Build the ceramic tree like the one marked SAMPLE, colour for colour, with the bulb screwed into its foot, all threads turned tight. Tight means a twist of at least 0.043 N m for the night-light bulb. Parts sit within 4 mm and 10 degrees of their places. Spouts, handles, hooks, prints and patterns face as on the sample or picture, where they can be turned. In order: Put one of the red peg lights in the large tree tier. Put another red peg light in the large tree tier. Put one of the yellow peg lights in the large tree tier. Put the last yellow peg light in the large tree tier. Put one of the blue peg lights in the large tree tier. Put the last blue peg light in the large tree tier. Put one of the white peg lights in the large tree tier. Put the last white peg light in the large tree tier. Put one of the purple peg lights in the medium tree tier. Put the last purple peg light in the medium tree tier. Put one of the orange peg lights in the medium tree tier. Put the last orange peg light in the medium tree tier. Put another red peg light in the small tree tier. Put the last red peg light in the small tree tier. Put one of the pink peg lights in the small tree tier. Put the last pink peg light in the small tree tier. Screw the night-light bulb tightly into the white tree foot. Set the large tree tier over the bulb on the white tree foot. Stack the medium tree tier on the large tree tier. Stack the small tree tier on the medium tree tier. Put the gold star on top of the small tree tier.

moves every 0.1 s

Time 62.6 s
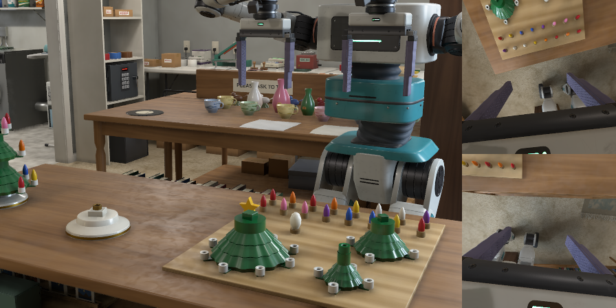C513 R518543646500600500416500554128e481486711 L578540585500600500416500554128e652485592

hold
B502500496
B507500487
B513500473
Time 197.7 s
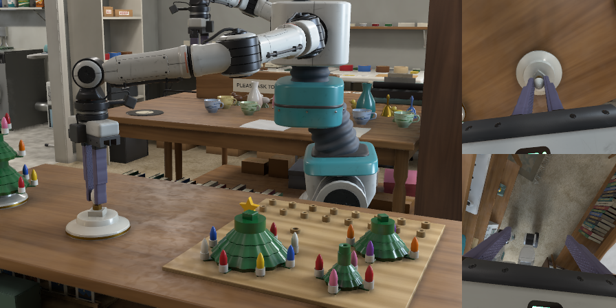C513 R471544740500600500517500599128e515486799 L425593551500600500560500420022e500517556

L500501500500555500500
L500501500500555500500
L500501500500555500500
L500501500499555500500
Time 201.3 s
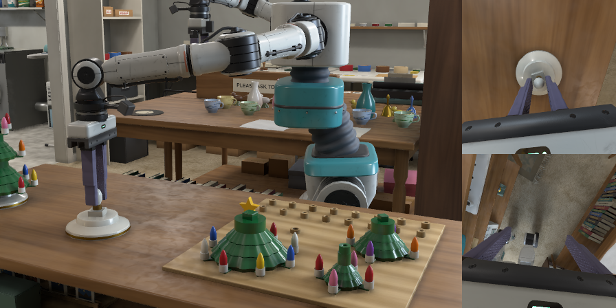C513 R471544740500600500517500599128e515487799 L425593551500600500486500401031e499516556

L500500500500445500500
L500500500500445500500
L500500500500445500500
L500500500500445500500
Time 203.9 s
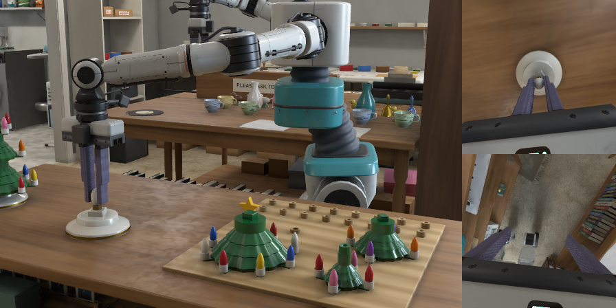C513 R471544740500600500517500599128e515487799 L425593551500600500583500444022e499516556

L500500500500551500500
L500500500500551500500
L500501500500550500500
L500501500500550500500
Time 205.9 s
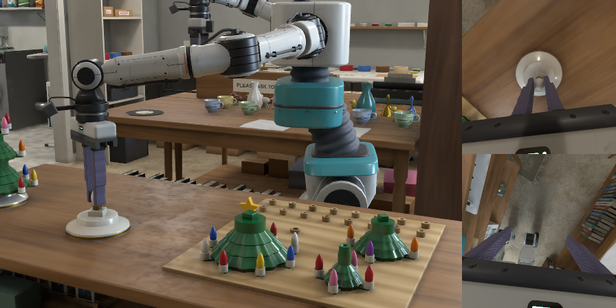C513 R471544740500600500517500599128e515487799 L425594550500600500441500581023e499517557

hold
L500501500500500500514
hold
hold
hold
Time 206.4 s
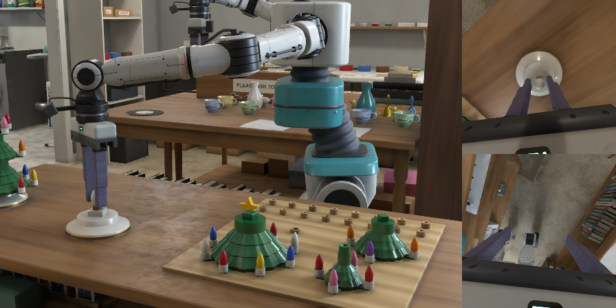C513 R471544740500600500517500599128e515487799 L425594550500600500441500581037e499517557

L500498500
L500489500
L501479500500500500539
L506474497500499500500
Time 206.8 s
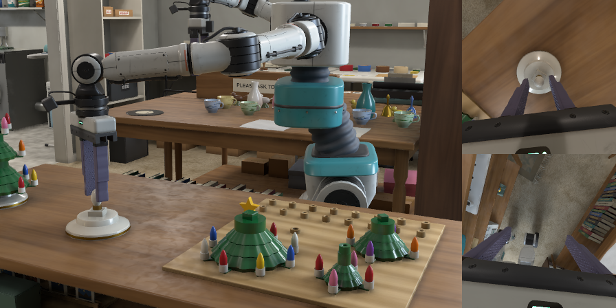C513 R471544740500600500517500599128e515487799 L425589551500600500441500581058e500516556

L514474492500497500500
L528481485500494500500
L540489479500491500500
L546494476500489500500
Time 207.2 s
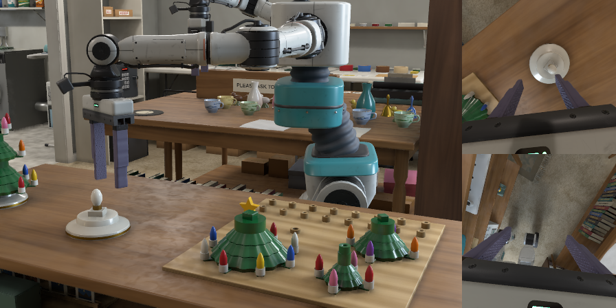C513 R471544740500600500517500599128e515487799 L436581544500600500434500575076e512512550

L547496476501489500500
L547498476501489500500e544494488
L548499475500489499500e544496492
L547499475500490499500e542497495
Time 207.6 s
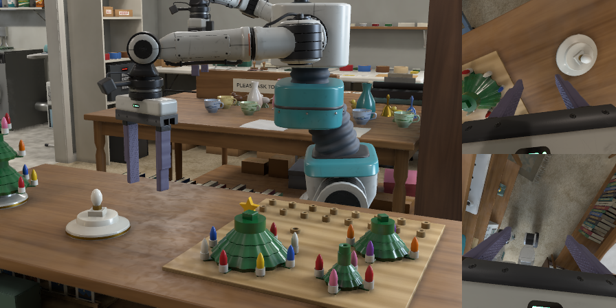C513 R471544740500600500517500599128e515487799 L457580534499600500422500563076e532510545

L547500475501490499500e540496498
L547501476501489499500e540496501
L547501476500489500500e539495503
L547501475500490500500e538497505
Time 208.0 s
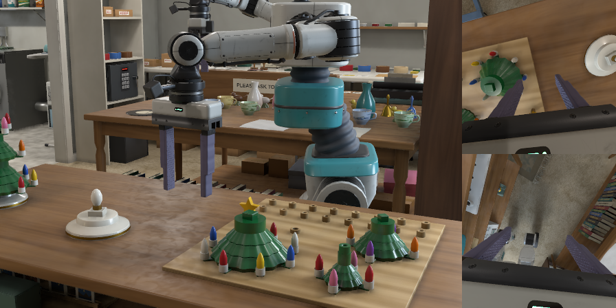C513 R471544740500600500517500599128e515487799 L478580523499600500413499550076e550508545

L547502475500490499500e533498506
L547503475500489499500e530497507
L545503476500490500500e529498508
L536503481500492500500
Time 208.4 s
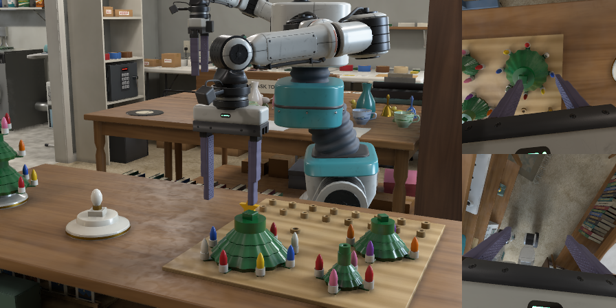C513 R471543740500600500517500599128e515487799 L498581512499600500407499536076e564507548

L525504487500494499500
L512503494
L504501498
hold
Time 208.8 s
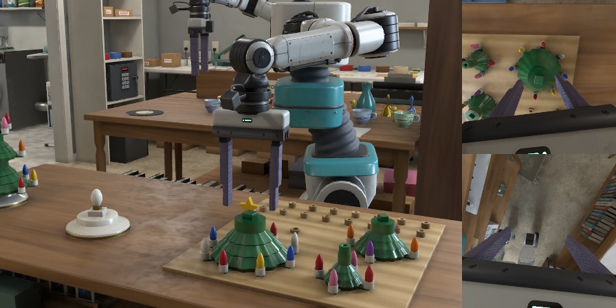C513 R471544740500600500517500599128e515487799 L505582509500600500405500531076e567506549

hold
L499509500
L499518500
L500521500
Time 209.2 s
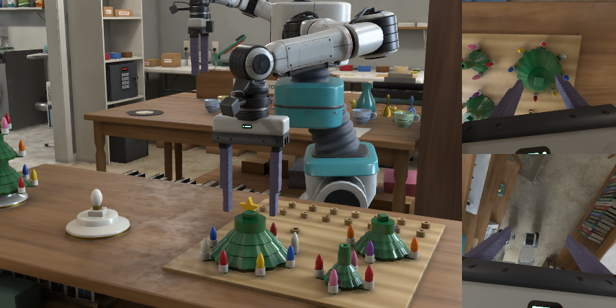C513 R471544740500600500517500599128e515487799 L505586508500600500405500531076e567507549

L500520500
L500514500
L499506500
Le501505500
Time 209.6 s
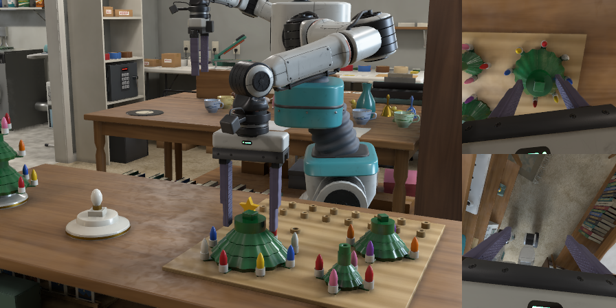C513 R471543740500600500517500599128e515487799 L504592508500600500405500531076e566508549

L500500500
hold
L500500500500500500476
L500500500
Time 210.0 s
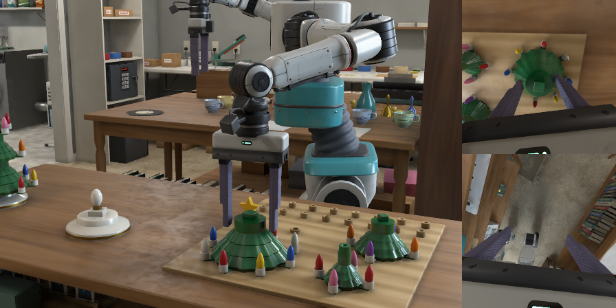C513 R471544740500600500517500599128e515486799 L504592509500600500405500531076e566509549

hold
hold
hold
hold
L500498500
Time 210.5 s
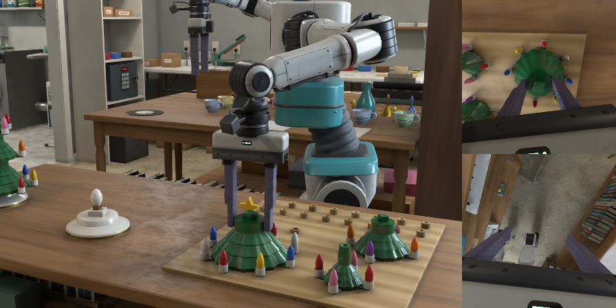C513 R471544740500600500517500599128e515486799 L505592509500600500405500531058e566509549

L499491500500499500490
L496482502
L482476507500497501500
L467473513499494501500
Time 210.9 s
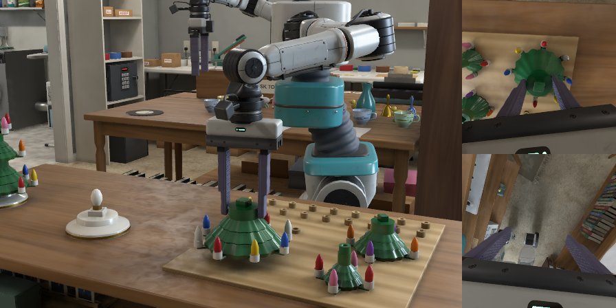C513 R471543740500600500517500599128e515486799 L499585510499600500404499527058e565507548

L457475516500492500500
L454479517500491500500e468503492
L452483518500491500500
L452484518500491501500
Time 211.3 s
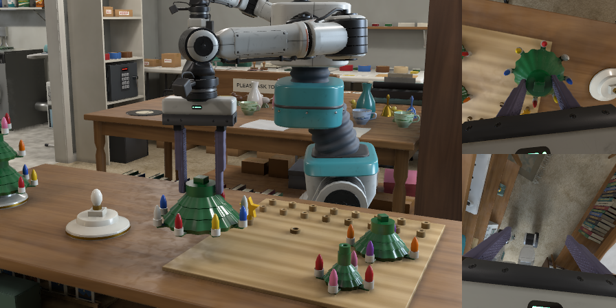C513 R471543740500600500517500599128e515487799 L479577518501600500401501514058e551508545

L452484518500491501500
L452485518500491501500
L452486519500491501500
L452486518500490500500
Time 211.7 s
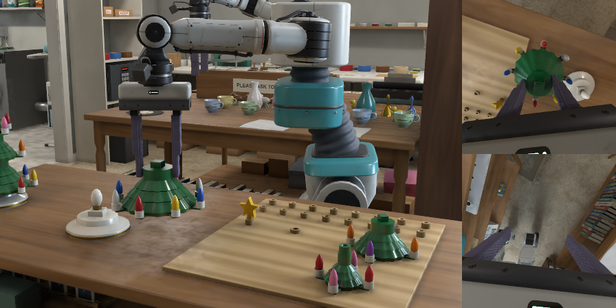C513 R471543740500600500517500599128e515487799 L458571526500600500400500499058e533509545

L452487518499490500500
L451488519499491501500
L452489518500491501500
L454490518500491501500
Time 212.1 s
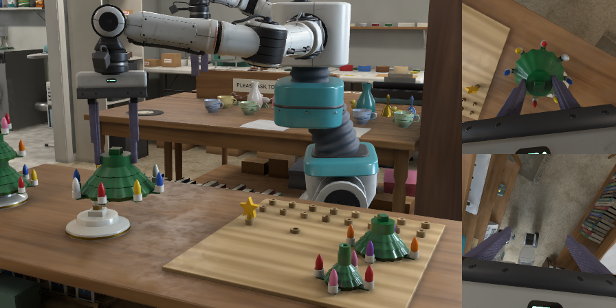C513 R471543740500600500517500599128e515487799 L437567534501600501401501484058e512511550

L463494514500493501500
L474497510499495501500
L488499504
hold
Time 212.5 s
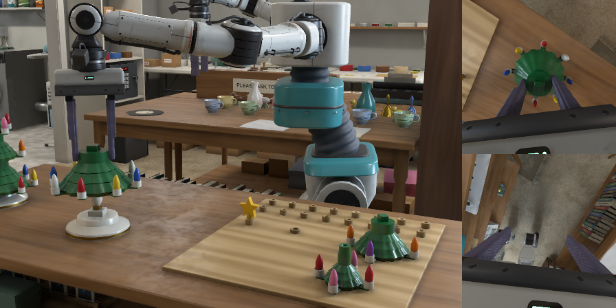C513 R471544740500600500517500599128e515487799 L428567537500600500402500478058e500511556

hold
hold
hold
hold
L498499509
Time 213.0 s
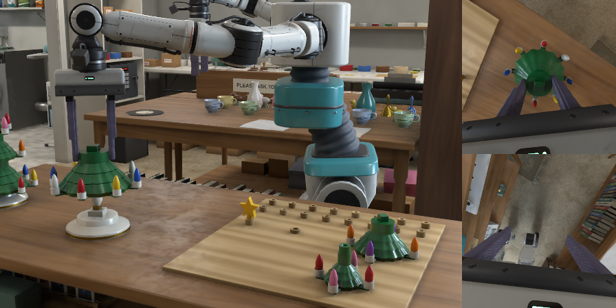C513 R471544740500600500517500599128e515487799 L428567537500600500402500478058e500511556

L496500518e500498499
L494503528e500500500
L494506531e499503501
L495513524501501500500e499504501
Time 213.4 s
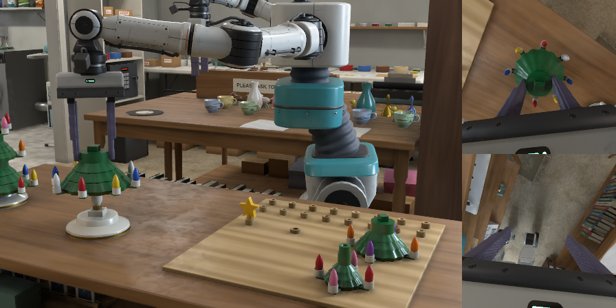C513 R471544740500600500517500599128e515487799 L425570549500600499402500479058e500512556

L498519512e500504500
L500523503e501506500
L500522500e500506500
L500518500e500504500
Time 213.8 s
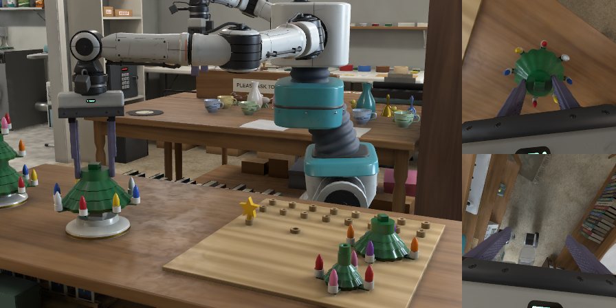C513 R471544740500600500517500599128e515487799 L425581551500600500402500479058e500514556

L501513500
L501509500
L501507500
L500504500
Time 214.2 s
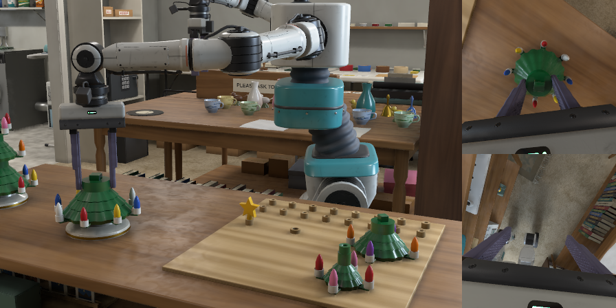C513 R471543740500600500517500599128e515487799 L425585550500600500402500479058e500516556

hold
L500499501
hold
L500501501500500500518
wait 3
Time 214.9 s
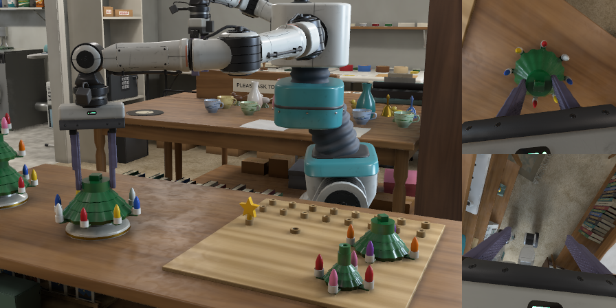C513 R471543740500600500517500599128e515487799 L425585551500600500402500479058e500516556

hold
hold
L501499499
L501494499
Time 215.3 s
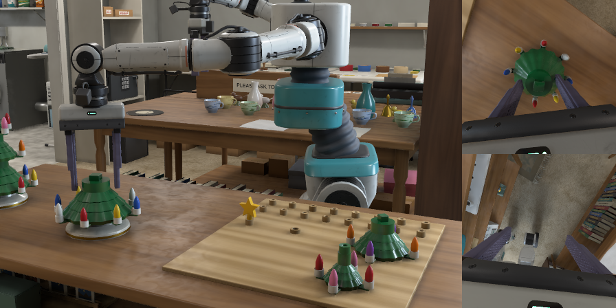C513 R471544740500600500517500599128e515487799 L425586551500600500402500479076e500516556

L500488500
L499479500
L500473500
L500476500
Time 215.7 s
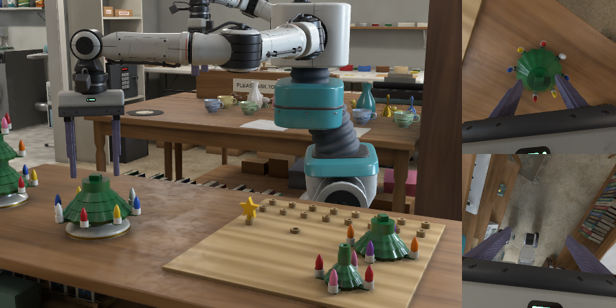C513 R471544740500600500517500599128e515487799 L425577551500600500402500479076e500514556

L500485500
L500493500
hold
hold
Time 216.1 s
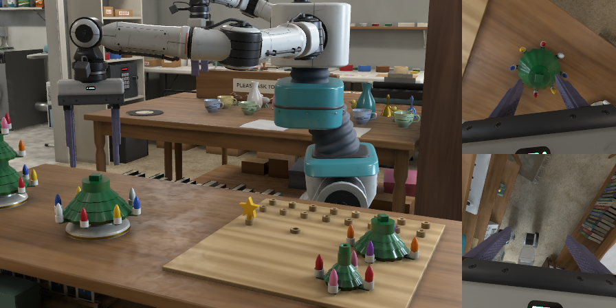C513 R471544740500600500517500599128e515487799 L425573551500600500402500479076e500513556

hold
B499500503
B497500513
B495500527
L501500498 B493500541
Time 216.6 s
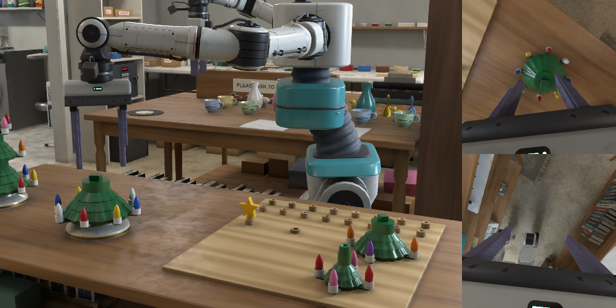C513 R469544736500600500513500599128e512487797 L431573545500600500403500475076e506513553

R500500499 L501500498 B490499553
R500500499 L501500499500499500500 B488499562
B487499568
R500500499 L501500500 B486499572
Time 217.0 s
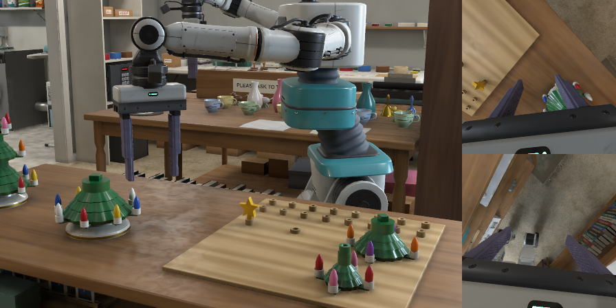C513 R466544718500600500495500600128e496487786 L463573523500600500409500458076e535513545

B486499573
L501500500 B486499571
L500500500 B487500566
B489500559
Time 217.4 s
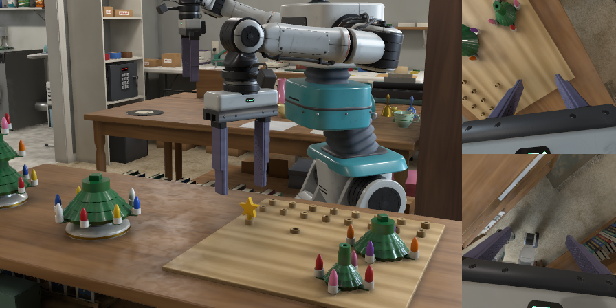C513 R466544695500600500474500597128e481487768 L505573505500600500421500439076e571513541

L499500500 B491499549
B493499537
L498499501 B496500523
R500500501 B499500509
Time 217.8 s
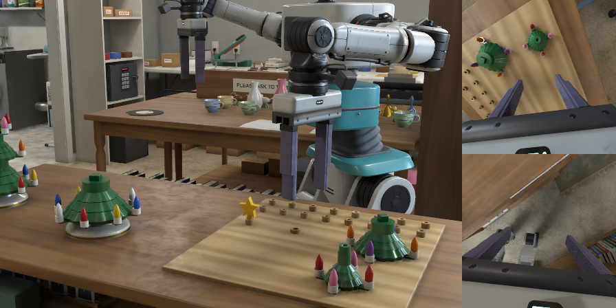C513 R468544683500600500463500593128e474487757 L529573499500600500428500430076e590513543

R499500501 L498500501
L498500501
hold
hold
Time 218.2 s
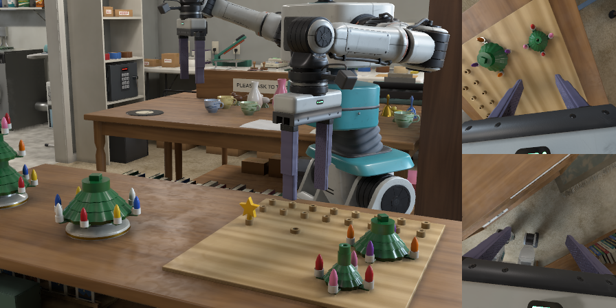C513 R467544684500600500462500593128e474487758 L528573499500600500428500430076e589513543

hold
hold
L509502504500504500487
L520505508500508500500
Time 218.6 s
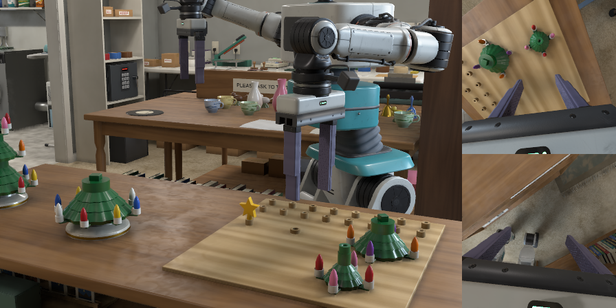C513 R467544684500600500462500593128e474487758 L531574500500600500426500433076e591513543

L532509513500513500500
L540512516500517500500
L544513518501518500500
L545513519501518500500
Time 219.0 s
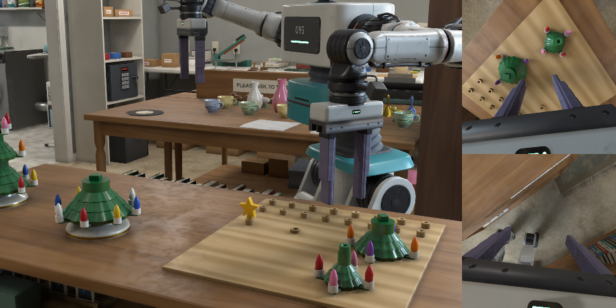C513 R468544684500600500462500593128e474487758 L548579507500600499412499453063e610512546

L545513519501519500500
L543513518501518500500
L534512514501514500500
L524511510501510500500
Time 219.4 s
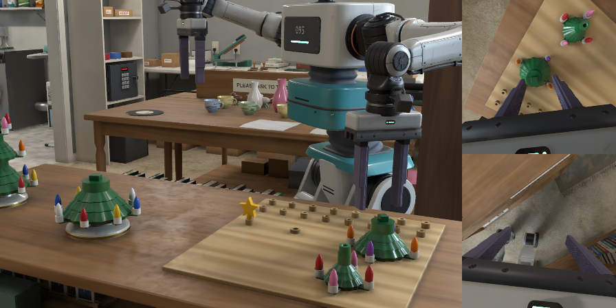C513 R468544684500600500462500593128e474487758 L565584514499600500403499476063e627507553

L512506505
L504502502500501499500
hold
hold
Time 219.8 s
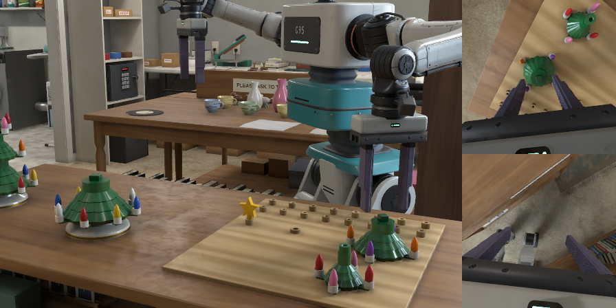C513 R467544684500600500462500593128e474487758 L567585515500600500402500479063e630506555

L499509499
L499518498
L500522498e496504497
L500520499e497504498
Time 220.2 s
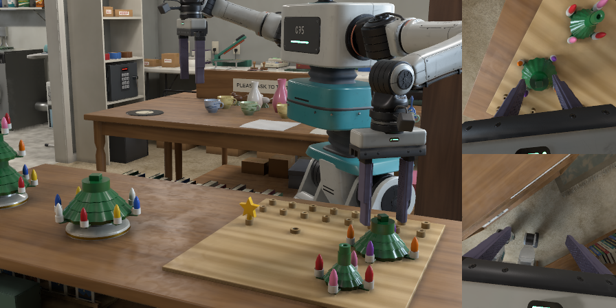C513 R467544684500600500462500593128e474487758 L567593514500600500402500478063e628507554

L499513500e499503499
L500506501
L500502500
hold
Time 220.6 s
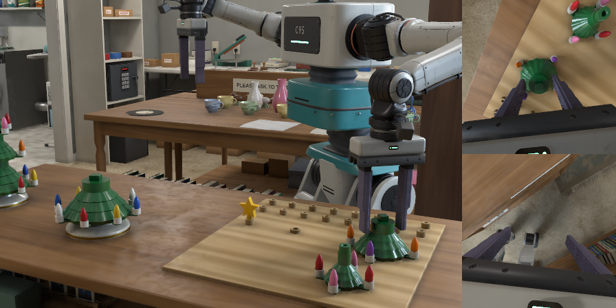C513 R467544684500600500462500593128e474487758 L567596514500600500402500478063e628508553

hold
L500499500500500500476
hold
L500500500
hold
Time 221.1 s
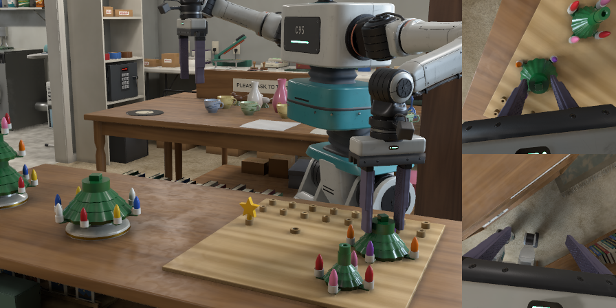C513 R468544684500600500462500593128e474487758 L567595514500600500402500478044e628508553

hold
hold
L500498500
L500490500500500500492
L500477500
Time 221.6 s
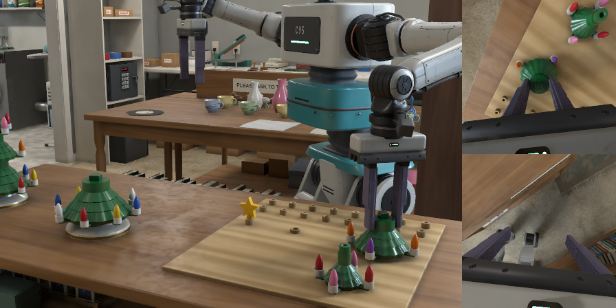C513 R467544683500600500462500593128e474487758 L567593514500600500402500478043e628508554

L500462500
L499453500
L500458500
L500471500
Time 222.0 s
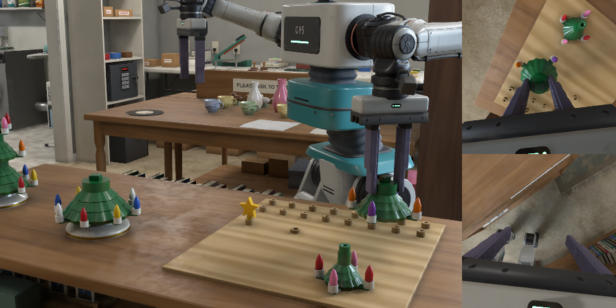C513 R467544684500600500462500593128e474487758 L567575514500600500402500478043e630507555

L500485500
hold
hold
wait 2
B500500499
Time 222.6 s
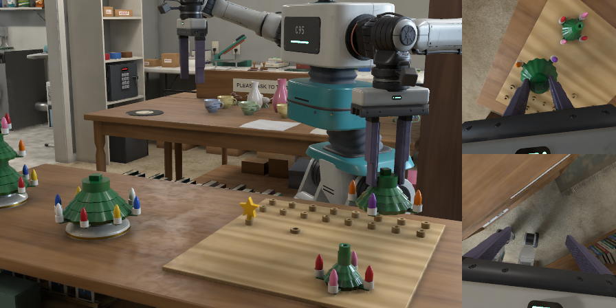C513 R468544684500600500462500593128e474487758 L567573514500600500402500478043e630507555

B501500493
B504500480
B507500466
R499501501 L498499501 B509500453
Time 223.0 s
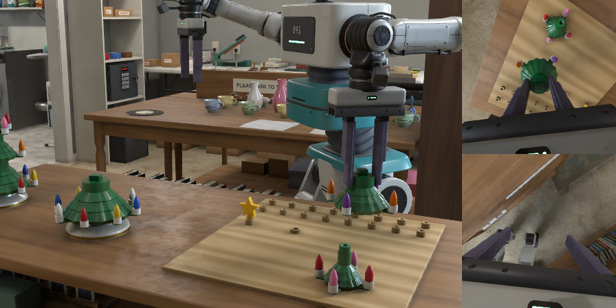C513 R466544691500600500469500595128e477487763 L553573515500600500401500486043e622507552

L498499501500501500500 B511499443
R500500501 B512499434
L499499500 B513499429
R500500501 B514499427
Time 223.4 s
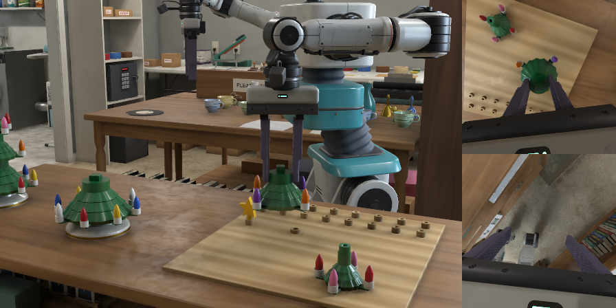C513 R465544712500600500489500599128e490487779 L514573522500600500400500507043e591507544

L500499500 B514499428
B513499431
B512499437
B510500446
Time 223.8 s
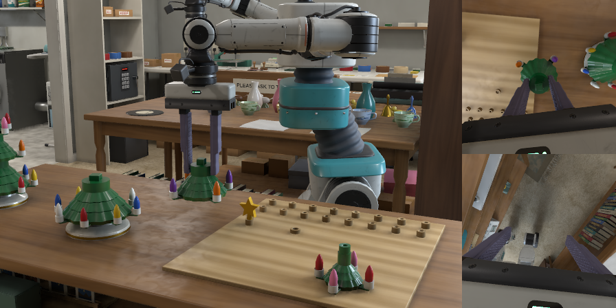C513 R468544733500600500510500600128e507487794 L478573537500600500404500527043e556507543

L501499500 B508500457
B506500470
B503500484
R500500499 L502499499
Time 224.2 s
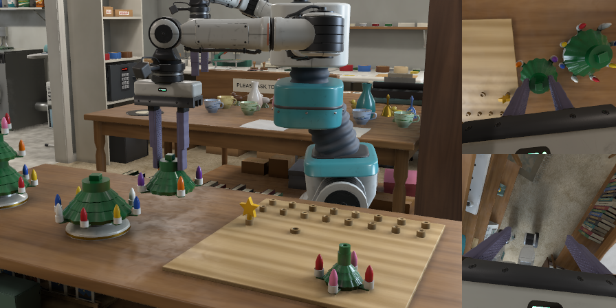C513 R471544740500600500517500598128e516487800 L465573544500600500406500534043e540507545

hold
hold
hold
hold
